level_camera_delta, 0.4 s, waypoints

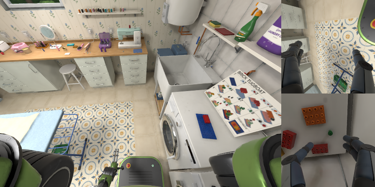R 830 682 -31, -2 100 1, -6 -1 100, 77, tips 0 -48 145, 12 47 147, -12 47 147. L -222 1083 96, 0 69 72, 0 72 -69, 126, tips 0 75 145, 12 -74 147, -12 -74 147. Base. Head 0 52. Camera 1595, 0 78 62, 100 0 0

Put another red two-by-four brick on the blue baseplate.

R547499467500500499501t500500500i500500500m500500500 L500500500500500500500 B500500500
